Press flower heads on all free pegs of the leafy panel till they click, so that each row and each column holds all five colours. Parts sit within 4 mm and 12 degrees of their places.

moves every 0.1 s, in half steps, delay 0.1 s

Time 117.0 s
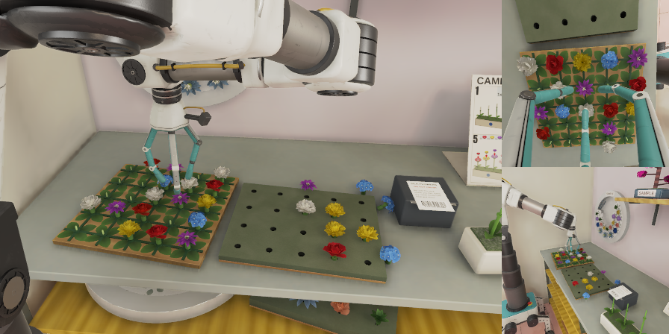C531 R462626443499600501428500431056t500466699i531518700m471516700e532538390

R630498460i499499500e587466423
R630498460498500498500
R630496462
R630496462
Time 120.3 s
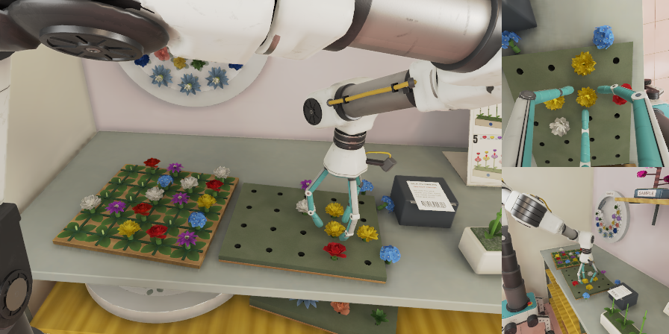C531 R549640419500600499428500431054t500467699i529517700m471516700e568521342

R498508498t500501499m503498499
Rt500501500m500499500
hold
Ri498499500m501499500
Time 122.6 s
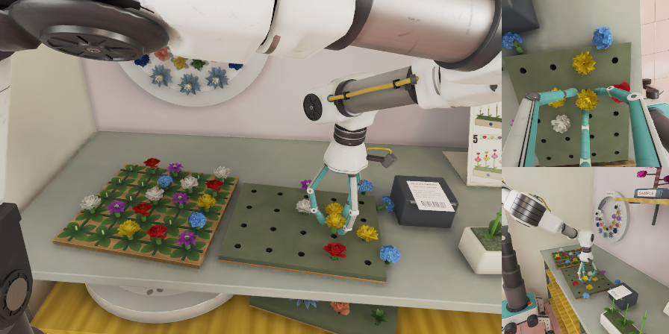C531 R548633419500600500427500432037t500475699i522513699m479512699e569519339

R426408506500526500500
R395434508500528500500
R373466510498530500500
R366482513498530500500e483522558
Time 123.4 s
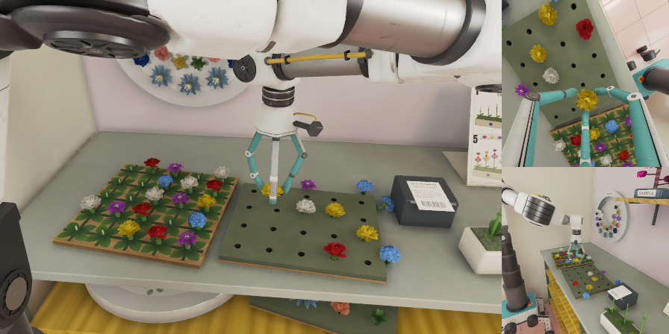C531 R511619423500600500408500460037t500475699i522513699m478512699e565522351

R364498513500530500500
R363498510500530500500
R363498510500530500500
R365498511502530502500e437536577
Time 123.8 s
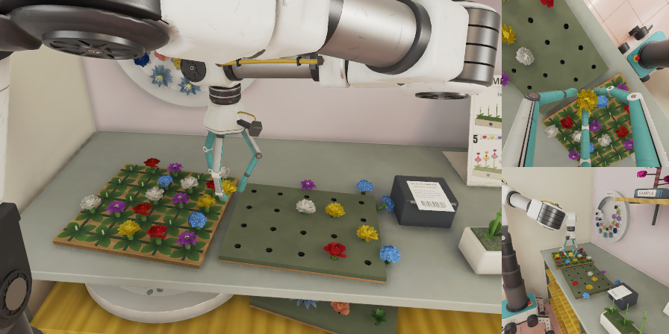C531 R484619426500600500402500480037t500475699i522513699m478512699e553531369

R373498510502530502500
R385498508500530500500
R406498505500530500500
R428498505500528500500
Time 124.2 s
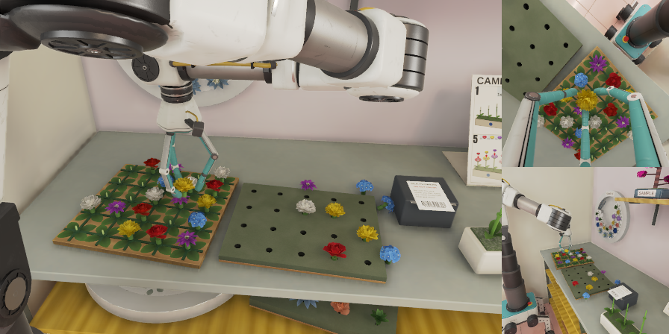C531 R463619428500600500400500499037t500475699i522513699m478512699e541537382

R455498503500524500500
R476498500500520500500
hold
R496496499502506500500
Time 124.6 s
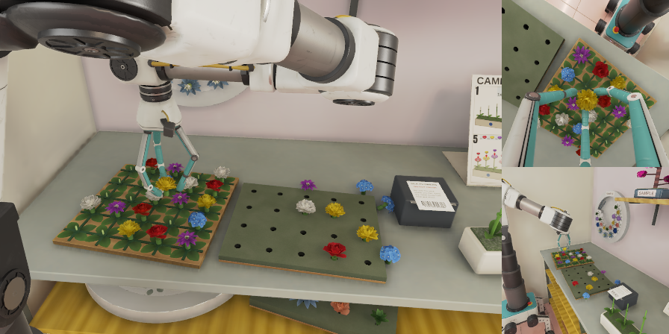C531 R457619428500600499401500511037t500475699i522513699m478512699e537540385

hold
hold
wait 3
R498518498
R498538498
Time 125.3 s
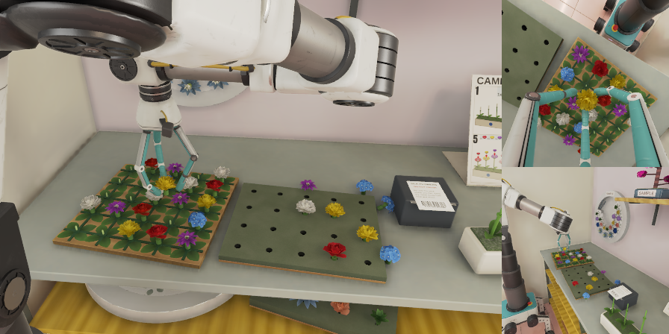C531 R457619428500600500401500512037t500475699i522513699m478512699e537540385

R498562498
R498574498500500500500
R496574497
R496564497
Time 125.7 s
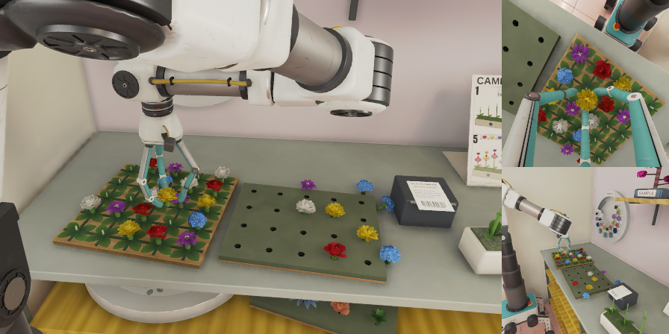C531 R457629428500600500401500512037t500475699i522513699m478512699e536544384

R498544500
R498528498
hold
R498504498
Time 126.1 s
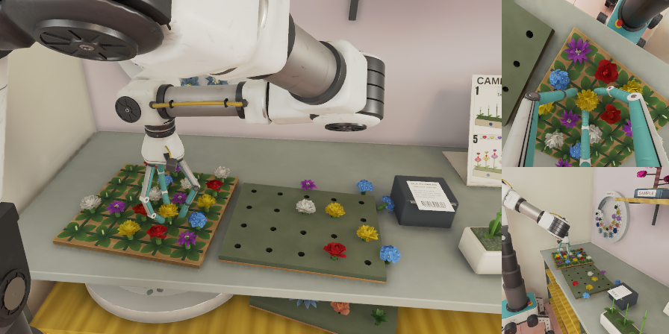C531 R457638428500600500401500512037t500475699i522513699m478512699e534548382

hold
hold
hold
hold
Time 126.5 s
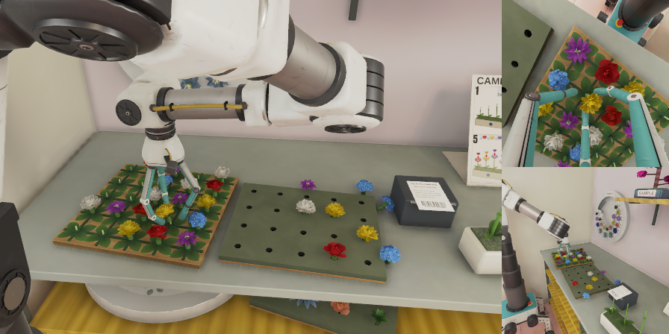C531 R457639428500600500401500512037t500475699i522513699m478512699e534549382

hold
R500496498
hold
R502496498
R502496498
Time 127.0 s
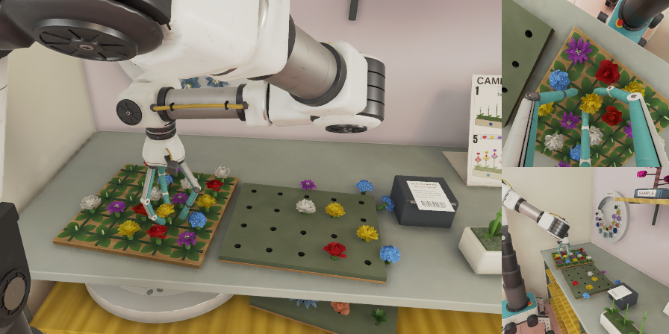C531 R457639428500600500401500512037t500475699i522513699m478512699e534549382

hold
hold
R498498498
hold
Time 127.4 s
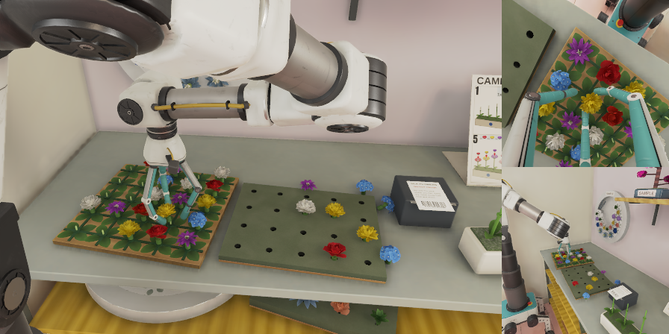C531 R458639428500600500401500512037t500475699i522513699m478512699e535548382

hold
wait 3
R498496498
R498494498
R500494498
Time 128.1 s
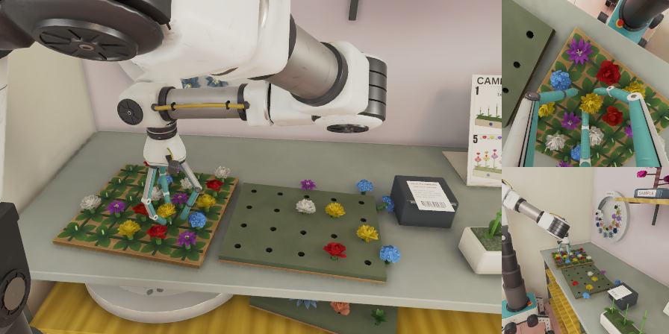C531 R458639428500600500401500512037t500475699i522513699m478512699e535548382

R502496498
hold
R500498498
hold
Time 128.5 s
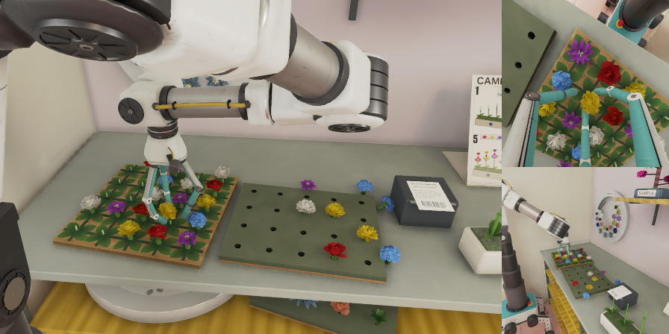C531 R458638428500600500401500512037t500475699i522513699m478512699e535548381

hold
hold
hold
hold
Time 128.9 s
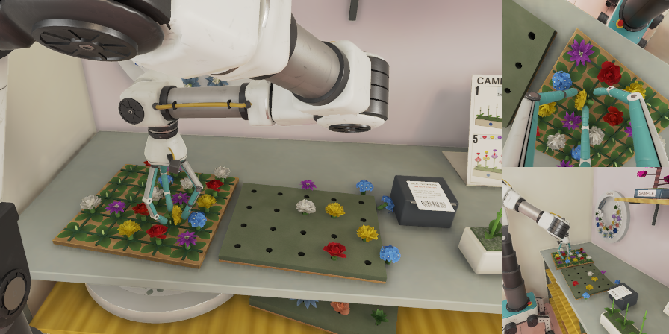C531 R459638428500600500401500512037t500475699i522513699m478512699e535548381

hold
hold
hold
hold
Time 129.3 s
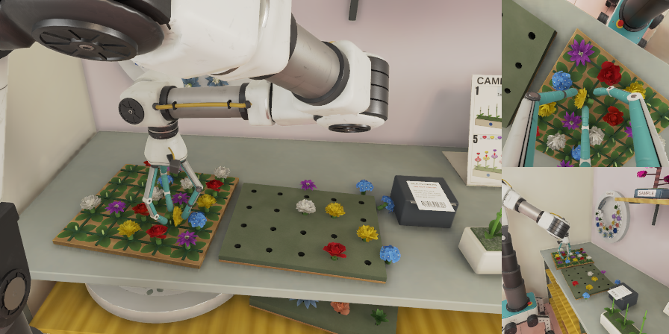C531 R459638428500600500401500512037t500475699i522513699m478512699e535548381

R498500500500490500500
R499502504500480500500
R501504506500470500500e503486509
R501504506500466500500
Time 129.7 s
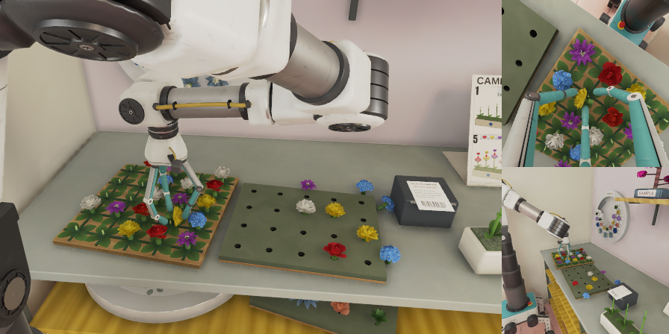C531 R459638428500600500400500507037t500475699i522513699m479512699e535548382

R501504506500466500500
R501504506500470500500
hold
hold
